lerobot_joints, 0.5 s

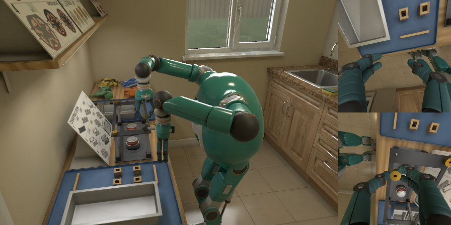R joints 115 30 -70 86 -73 96 -109, 414 55 235, -1 0 -100, 98 20 -1, 16, tips 0 -17 146, 12 14 146, -12 18 147. L joints 86 98 -60 122 -72 93 -58, 360 343 199, 0 1 -100, -25 -97 -1, 57, tips 0 38 145, 12 -37 147, -12 -37 147. Torso joints 473. Base. Camera 456 1148 775, -13 -89 -43, -99 15 -1
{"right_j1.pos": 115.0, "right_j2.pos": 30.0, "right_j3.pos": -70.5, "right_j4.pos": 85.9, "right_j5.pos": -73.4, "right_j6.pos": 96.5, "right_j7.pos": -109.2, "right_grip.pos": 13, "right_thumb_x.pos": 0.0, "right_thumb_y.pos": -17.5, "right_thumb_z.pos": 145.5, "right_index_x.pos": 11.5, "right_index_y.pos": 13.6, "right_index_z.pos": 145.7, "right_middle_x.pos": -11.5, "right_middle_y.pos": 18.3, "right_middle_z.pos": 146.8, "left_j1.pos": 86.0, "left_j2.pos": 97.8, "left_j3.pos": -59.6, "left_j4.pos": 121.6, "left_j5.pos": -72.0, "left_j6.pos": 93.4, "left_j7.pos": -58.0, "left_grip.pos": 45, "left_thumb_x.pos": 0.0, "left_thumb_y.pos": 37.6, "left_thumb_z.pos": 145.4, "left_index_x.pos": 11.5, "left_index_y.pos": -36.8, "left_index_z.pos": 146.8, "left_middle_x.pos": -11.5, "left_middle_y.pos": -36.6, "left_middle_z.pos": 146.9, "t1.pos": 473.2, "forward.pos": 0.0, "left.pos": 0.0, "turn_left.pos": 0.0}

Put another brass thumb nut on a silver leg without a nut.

{"right_j1.pos": 113.4, "right_j2.pos": 25.0, "right_j3.pos": -71.4, "right_j4.pos": 82.6, "right_j5.pos": -76.4, "right_j6.pos": 94.6, "right_j7.pos": -118.0, "right_grip.pos": 1, "right_thumb_x.pos": 0.0, "right_thumb_y.pos": -9.2, "right_thumb_z.pos": 142.6, "right_index_x.pos": 11.5, "right_index_y.pos": 11.5, "right_index_z.pos": 144.6, "right_middle_x.pos": -11.5, "right_middle_y.pos": 9.3, "right_middle_z.pos": 143.8, "left_j1.pos": 86.0, "left_j2.pos": 97.9, "left_j3.pos": -59.6, "left_j4.pos": 121.6, "left_j5.pos": -72.0, "left_j6.pos": 93.3, "left_j7.pos": -58.1, "left_grip.pos": 46, "left_thumb_x.pos": 0.0, "left_thumb_y.pos": 37.8, "left_thumb_z.pos": 145.4, "left_index_x.pos": 11.5, "left_index_y.pos": -37.6, "left_index_z.pos": 146.8, "left_middle_x.pos": -11.5, "left_middle_y.pos": -37.0, "left_middle_z.pos": 147.0, "t1.pos": 473.2, "forward.pos": 0.0, "left.pos": 0.1, "turn_left.pos": 0.0}
